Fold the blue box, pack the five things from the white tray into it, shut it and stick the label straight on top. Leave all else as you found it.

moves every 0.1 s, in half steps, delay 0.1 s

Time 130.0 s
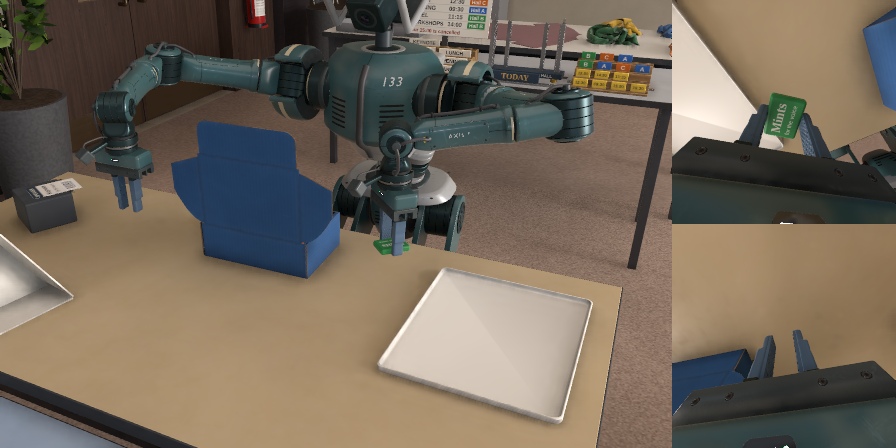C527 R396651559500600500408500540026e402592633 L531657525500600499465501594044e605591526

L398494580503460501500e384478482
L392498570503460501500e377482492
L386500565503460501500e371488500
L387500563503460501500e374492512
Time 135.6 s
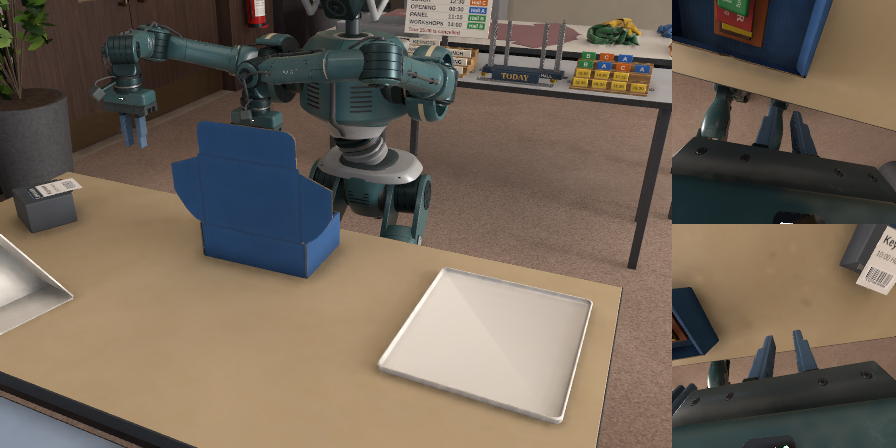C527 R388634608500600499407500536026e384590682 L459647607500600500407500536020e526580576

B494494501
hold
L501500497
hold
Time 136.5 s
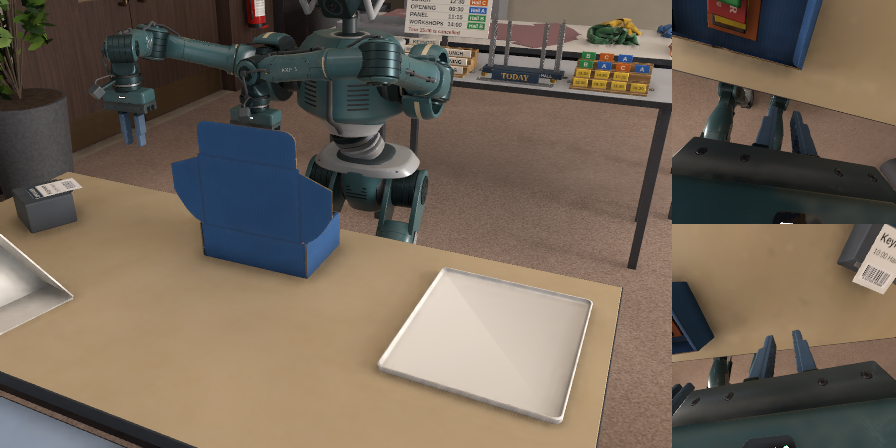C527 R388634610502600496404503528020e382590685 L459645609496600498409497542022e529579579

R552512446469434486500 L563428407484558532500
R549514445469432486500 L561428408482558532500e650516477
R551512444470434488500 L562430410484556532500e640526491
R552508439469434486500e503508469 L565428407484558532500e635538500
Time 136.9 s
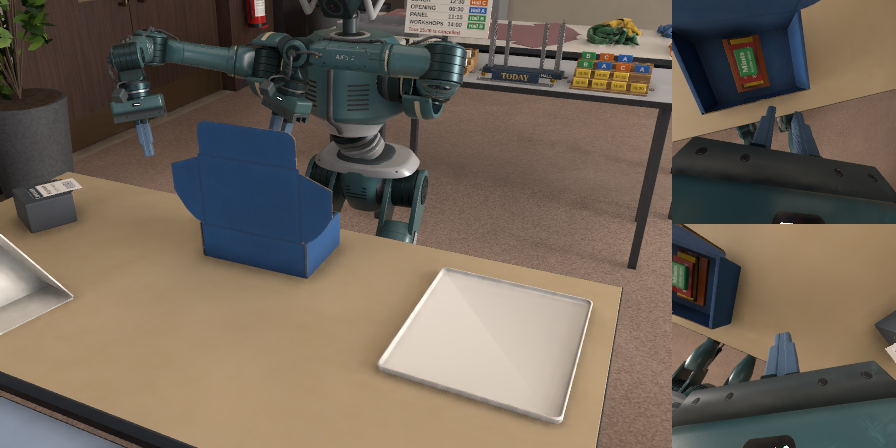C527 R399637598517596479403512479000e381593683 L472630589470595496438484576024e560580570

R547504437471436485500 L561430408484556530500
R538496432471434485500 L561430408482558531500
R532490428469434486500 L560432406482558531500
R523480427469434486500 L551438399484558530500
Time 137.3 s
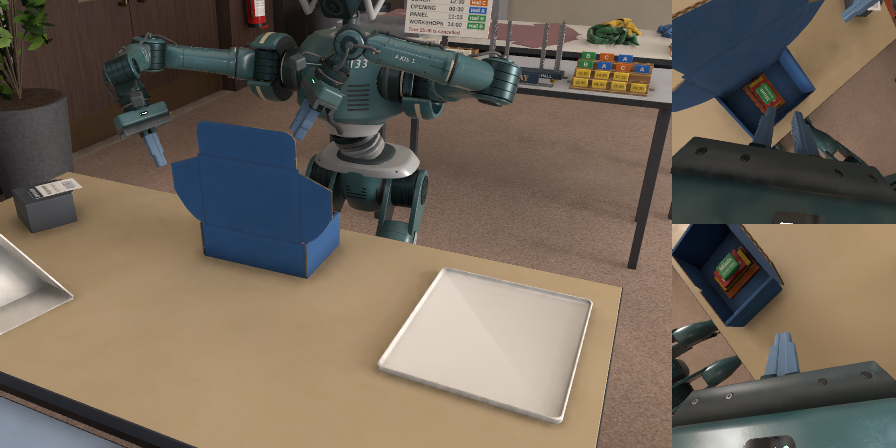C527 R407638586536589472422512438000e382596674 L483616572450587502474482595024e586589571

R516476430470438488500 L535446390484558530500
R509484456480460493500 L501472392484554530500
Re508496482 L472496399485550527500e423516474
L468506429488536520500
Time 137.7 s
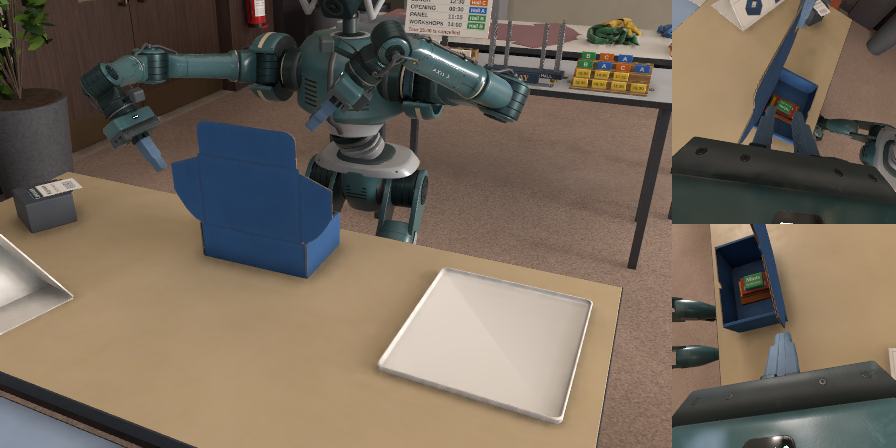C527 R412633571556579475460500408000e386599659 L492603547434572521523493597024e586597570

R498498501 L482504470495516508500
hold
L498500501
L498502501497500499496
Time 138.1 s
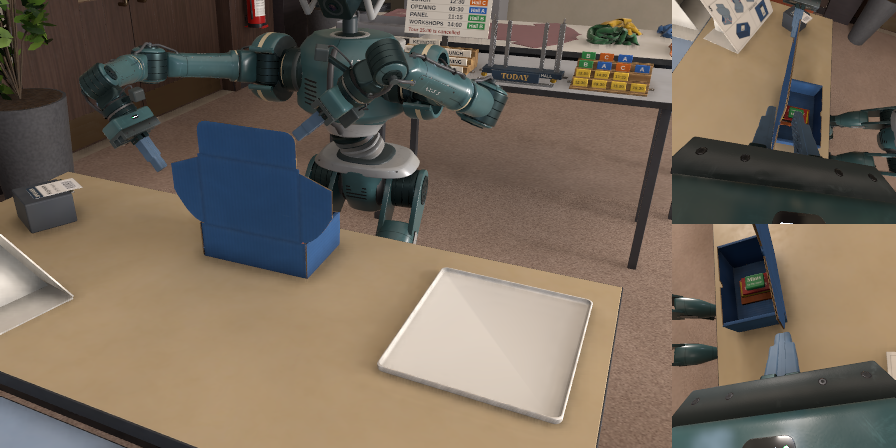C527 R412633571556579475461499408000e386598659 L488604538431566530540500592024e577598567

L486514508
L466532517500498500488
L455544524498498501500
L457542521494500502500
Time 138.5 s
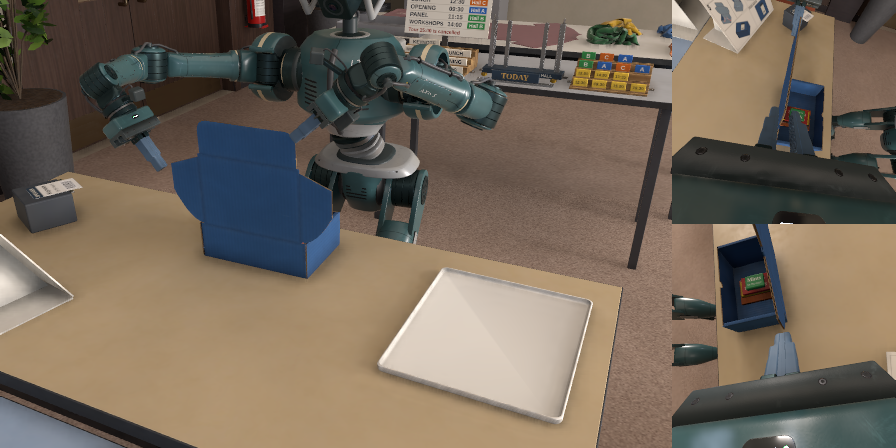C527 R412633571556579475460499408000e386598659 L484607540432567529539501592011e576599567

L471530520478500509500
L490514519455500517500e556514513
L507506519435500527500e586514523
L512508521420500533500
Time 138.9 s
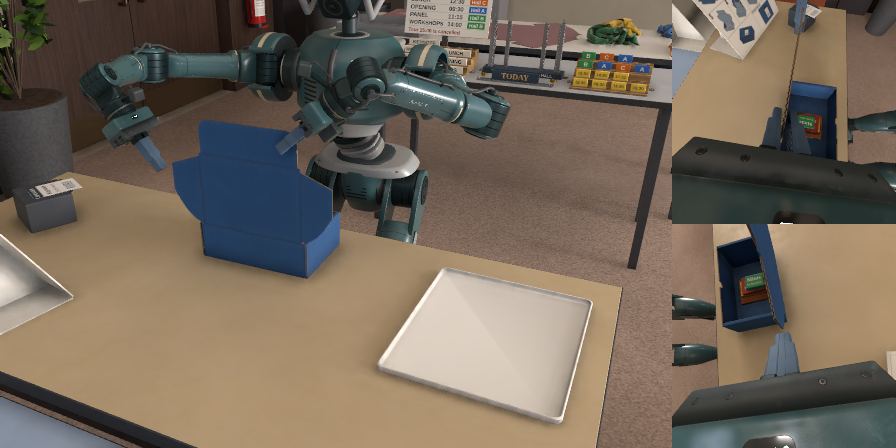C527 R412633571556579475460499408000e386598659 L478614544427566517539520590010e581603568

L512514521413500536500
L511522517413500536500
L509526513419500533506
L506528510426500531500e543560533
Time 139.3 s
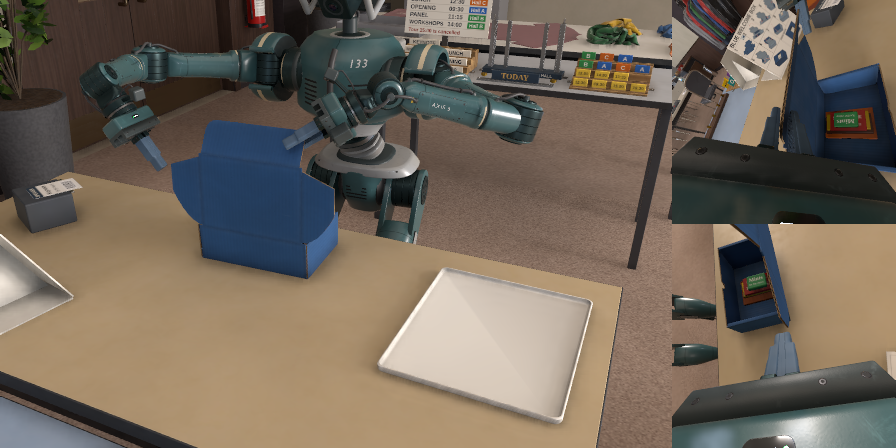C527 R412633571556579475460499408000e386598659 L480616549412545483526575561012e599610575

L503530507433500526500e526578529
L501530504438500524497e511594530
L501530497437500526500
L500530494437500526500
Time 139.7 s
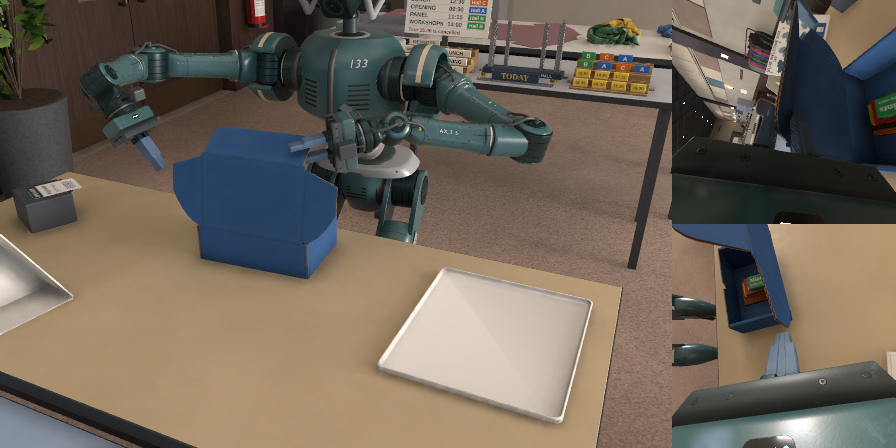C527 R412633571556579475460499408000e386598659 L481620551406512469507599516019e606625581

L500532489434498528500
L499532481428496530500
L498534479428496530500
L500530483447496523500
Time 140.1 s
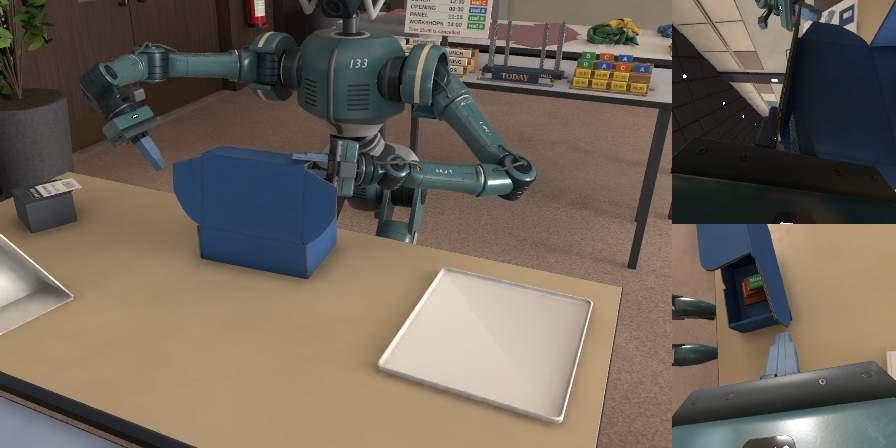C527 R412633571556579475460499408000e386598659 L481624550407476473486593467018e601651592

L500520489479496508500
L501498497532498488500
L502484506569500473500
L502478506576498469500
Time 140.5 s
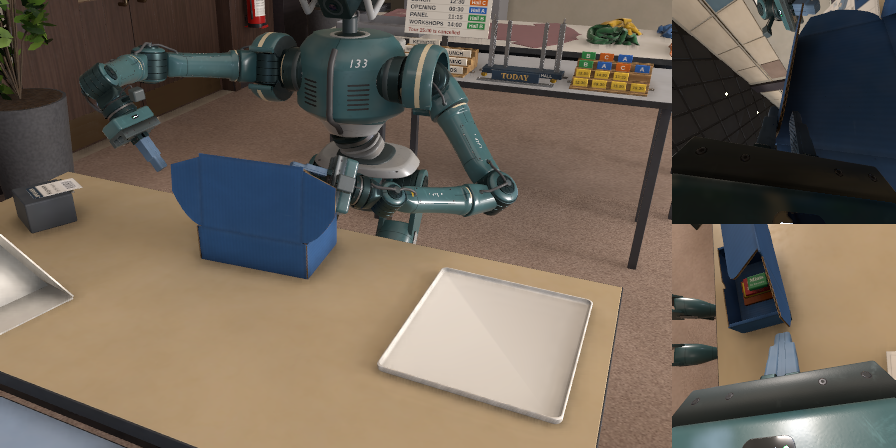C527 R412633571556579475460499408000e386598659 L480627549409467477480587454018e597658595

L501482504570498471500e539376444
L503482503565500473507e525378454
L508480503560502473500e521378464
L513476499558500473500
